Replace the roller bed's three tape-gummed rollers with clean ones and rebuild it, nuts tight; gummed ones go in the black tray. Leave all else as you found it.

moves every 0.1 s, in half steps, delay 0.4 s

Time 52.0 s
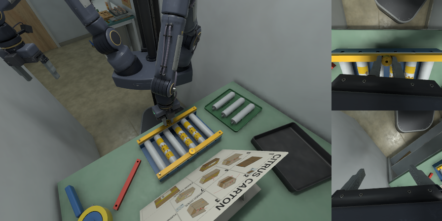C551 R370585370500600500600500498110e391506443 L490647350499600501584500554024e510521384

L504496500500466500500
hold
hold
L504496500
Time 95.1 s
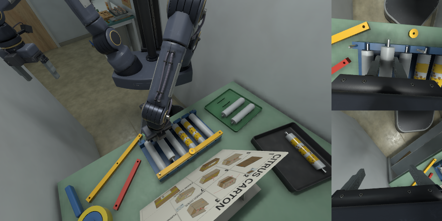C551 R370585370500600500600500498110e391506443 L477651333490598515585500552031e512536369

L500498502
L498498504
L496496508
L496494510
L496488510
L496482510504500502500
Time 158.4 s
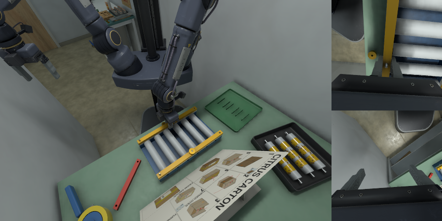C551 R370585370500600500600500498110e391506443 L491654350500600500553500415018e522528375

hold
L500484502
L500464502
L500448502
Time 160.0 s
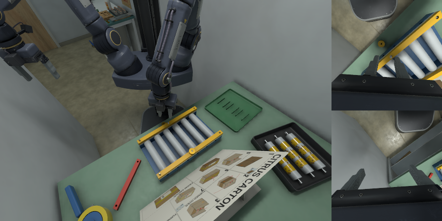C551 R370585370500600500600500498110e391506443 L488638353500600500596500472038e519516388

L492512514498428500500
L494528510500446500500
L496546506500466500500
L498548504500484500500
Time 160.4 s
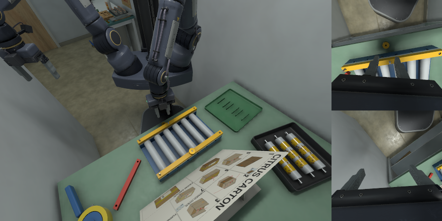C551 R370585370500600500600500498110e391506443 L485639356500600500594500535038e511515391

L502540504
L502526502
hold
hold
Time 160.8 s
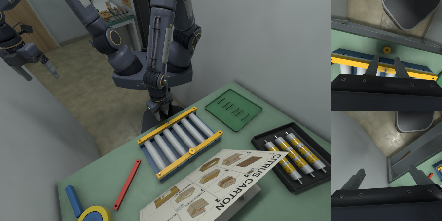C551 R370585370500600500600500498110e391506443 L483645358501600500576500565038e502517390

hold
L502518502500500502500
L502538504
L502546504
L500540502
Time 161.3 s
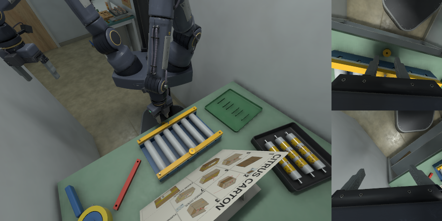C551 R370585370500600500600500498110e391506443 L483651358501600500575500566038e499521386

L502534502
L502524502
L502512502
hold
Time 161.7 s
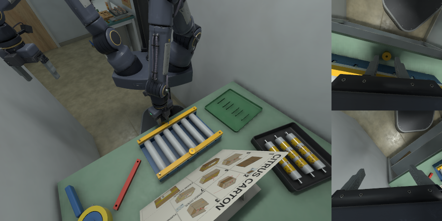C551 R370585370500600500600500498110e391506443 L483658358500600500575500566038e497526382

hold
L502500502500500500462
hold
hold
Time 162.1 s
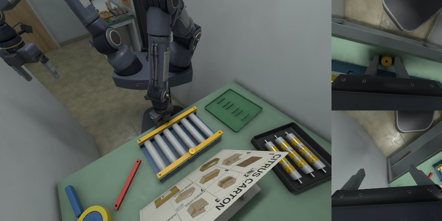C551 R370585370500600500600500498110e391506443 L483663358500600500575500566038e495530379

hold
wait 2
L502496502
L502480502
L502464500
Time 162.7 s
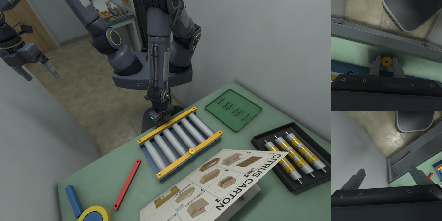C551 R370585370500600500600500498110e391506443 L483663358500600500575500566025e495530378

L500452502
L500448502
L502448502
L502446502e531468531
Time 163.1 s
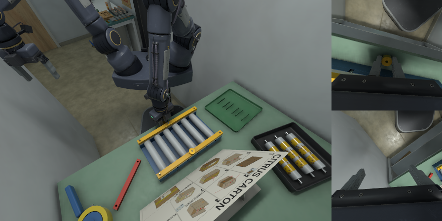C551 R370585370500600500600500498110e391506443 L484661358500600500575500566024e496529379

L502446502e531470531
L504448500500496500500
L510456490500476500500
L515464482500456500500
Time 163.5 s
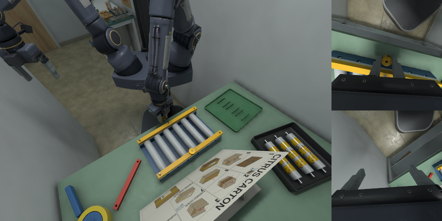C551 R370585370500600500600500498110e391506443 L483650358500600500575500566024e500521386

L523478475500440500500
L525494473500436500500
L523508477500440500500
L519516481498450500500
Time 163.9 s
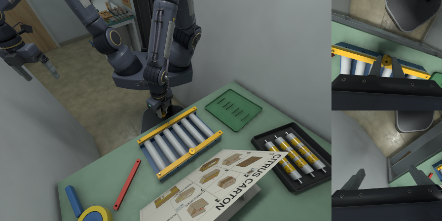C551 R370585370500600500600500498110e391506443 L485639357500600500566500575024e505515393

L514522488498468500500
L506524496500486500500
L502516500
hold
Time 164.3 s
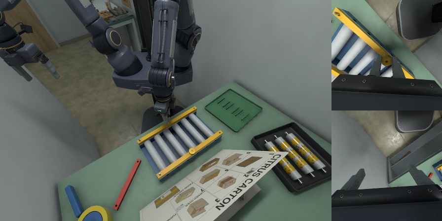C551 R370585370500600500600500498110e391506443 L489638352500600500531500595024e504515393

L502498502498500500500
hold
hold
L502500502
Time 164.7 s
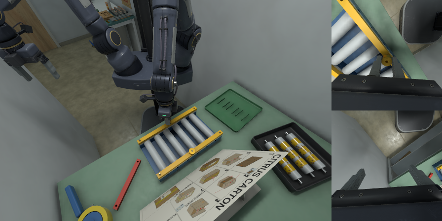C551 R370585370500600500600500498110e391506443 L490643350500600500516500599024e501518390

L502504502
L500508502
L500510502502500500500
L502510502
L502510502
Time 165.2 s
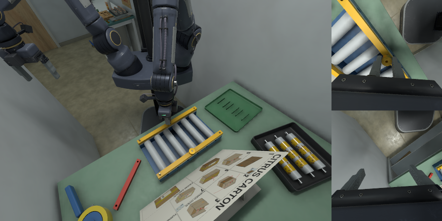C551 R370585370500600500600500498110e391506443 L491643350500600499515501599024e501518390

L502498502
hold
hold
hold
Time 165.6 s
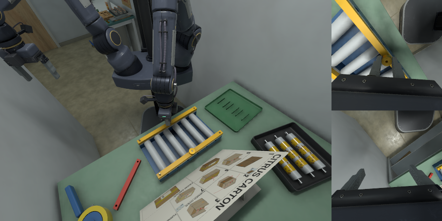C551 R370585370500600500600500498110e391506443 L490645350500600500516500599024e500519389

hold
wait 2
L500502502
L500508502
L500512502
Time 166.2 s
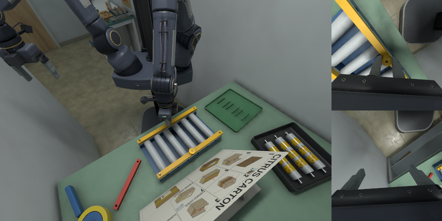C551 R370585370500600500600500498110e391506443 L491645350500600500515500599024e500519389

L500498502
hold
L502500502
hold
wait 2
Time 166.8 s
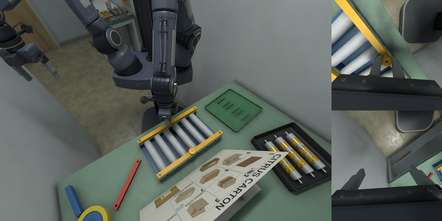C551 R370585370500600500600500498110e391506443 L490645350500600500516500599024e500519389

L502502502
L502506502
L502510502
L502498502
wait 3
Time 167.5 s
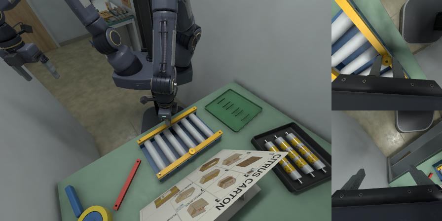C551 R370585370500600500600500498110e391506443 L490645350500600500516500599024e500519389

hold
hold
L500490502
L500484502
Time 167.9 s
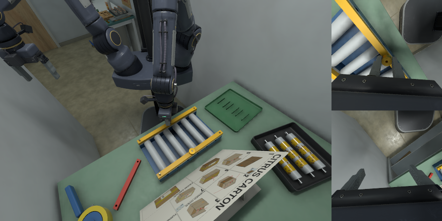C551 R370585370500600500600500498110e391506443 L491645350500600500515500599024e500519389

L502488502
hold
L502498500
hold
hold
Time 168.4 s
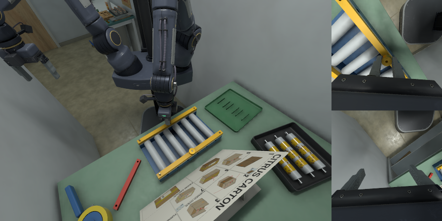C551 R370585370500600500600500498110e391506443 L490643350500600500515500599024e501518390

L502504502
L502508502
L502510502498498502500
L500510502
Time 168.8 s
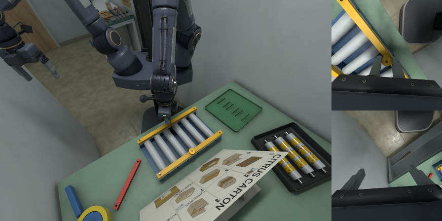C551 R370585370500600500600500498110e391506443 L490643350500600500515500599024e501518390

L500510502500500500500
L502498502500500500500
hold
hold
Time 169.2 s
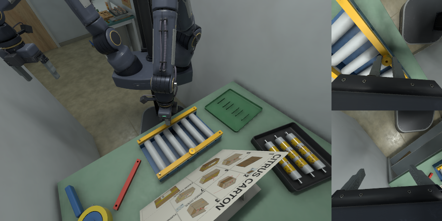C551 R370585370500600500600500498110e391506443 L491644350500600500515500599024e501519389

hold
hold
hold
hold
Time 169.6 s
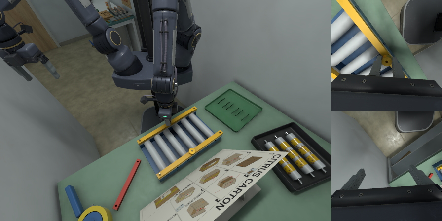C551 R370585370500600500600500498110e391506443 L491645350500600500515500599024e501519389

L500502502
L500506502
L502498502
hold
hold
L500500502
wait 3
L502504502
L502508502
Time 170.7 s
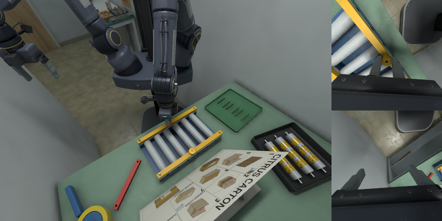C551 R370585370500600500600500498110e391506443 L491645350500600500515500599024e501519389

L502498502
hold
hold
hold
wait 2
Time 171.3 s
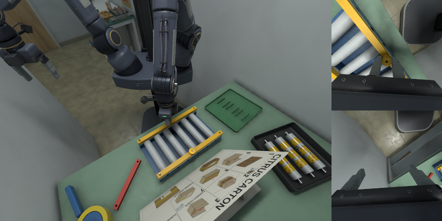C551 R370585370500600500600500498110e391506443 L490645350500600500515500599024e501519389

L500490502
L500484502
L502488502
hold
hold
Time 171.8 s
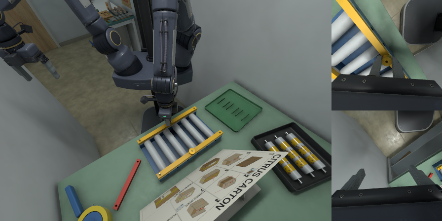C551 R370585370500600500600500498110e391506443 L491645350500600500515500599024e501519389

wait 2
L502500502
L502504502
L500510502
L500512502
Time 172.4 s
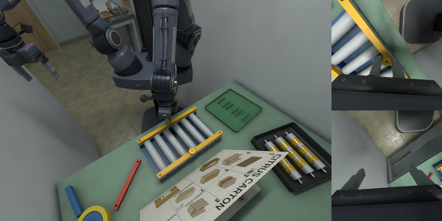C551 R370585370500600500600500498110e391506443 L490643350500600500515500599024e501518390

L502510502
L502508502
L504510502
L504506502
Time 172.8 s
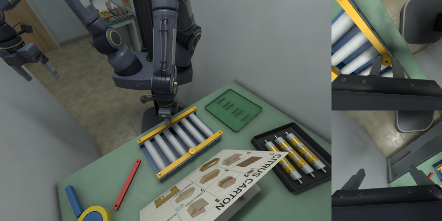C551 R370585370500600500600500498110e391506443 L490645350500600500515500599024e501519389

L504502502
L502498502
hold
L504498502
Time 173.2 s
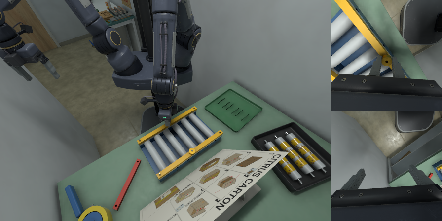C551 R370585370500600500600500498110e391506443 L490647350499600500515500599024e500520388

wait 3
L504498502500546498500
L504498502500592498500
L504498502500608500500
L504498502500608500500
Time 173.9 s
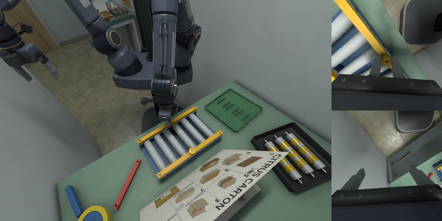C551 R370585370500600500600500498110e391506443 L490647350499600500515500599024e500520388

L504498502500606500500
L504498502500608500500
L504498502500608500500
L504498502500610500500
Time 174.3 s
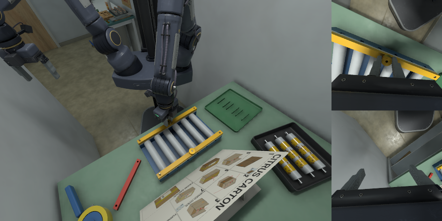C551 R370585370500600500600500498110e391506443 L490647350500600500571500571024e506520386

L504500502500606500500
L504500502500606500500
L504500502500608500500
L504500502500608500500
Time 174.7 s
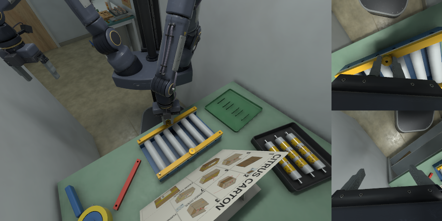C551 R370585370500600500600500498110e391506443 L490647350500600500600500496024e515521383

L504500502500608500500
L504500502500606500500
L504500502500606500500
L504500502500608500500
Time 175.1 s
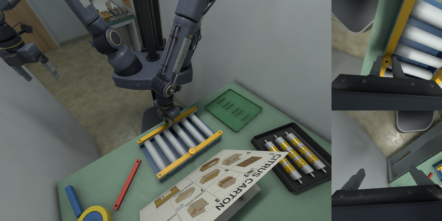C551 R370585370500600500600500498110e391506443 L490647350500600500565500424024e523524380

L504500502500606500500
L504500502500606500500
L504500502500608500500
L504500502500608500500
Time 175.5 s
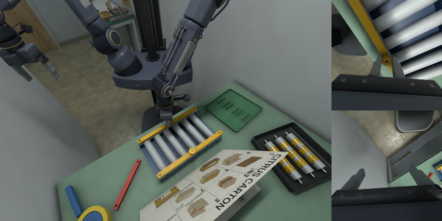C551 R370585370500600500600500498110e391506443 L490647350500600500489500401024e531527377

L504500502500606500500
L504500502500600500500
L504500502500562500500
hold
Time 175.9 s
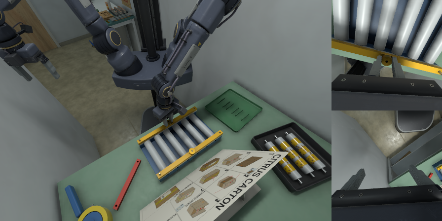C551 R370585370500600500600500498110e391506443 L490647350500600500421500439024e538531375

hold
L504500502500500500500
hold
hold
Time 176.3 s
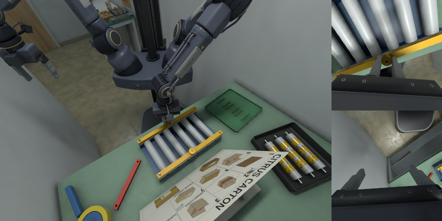C551 R370585370500600500600500498110e391506443 L490647350500600500400500492024e543535373

L502498502500500500500
hold
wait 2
L502498502500500500500
hold
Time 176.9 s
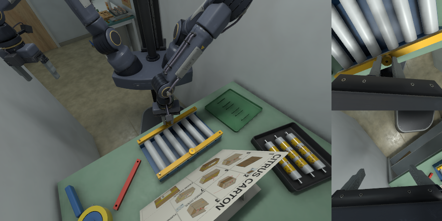C551 R370585370500600500600500498110e391506443 L490647350500600500400500495024e543535373

hold
hold
L502498502500500500512
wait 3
L500500502
L500500502500470500500
L502500502500428500500
L502498502498404500500
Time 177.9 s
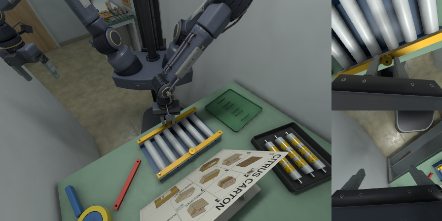C551 R370585370500600500600500498110e392506443 L490647350500600500400500495035e543535373

L500498502500396500500
L500498502500398500500
L502500502500396500500
L500500502500396500500
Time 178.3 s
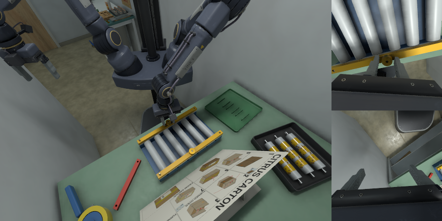C551 R370585370500600500600500498110e391506443 L491647350500600500405500469036e541534374

L500498502500398500500
L502498502500398500500
L502498502500398500500
L500498502500400500500
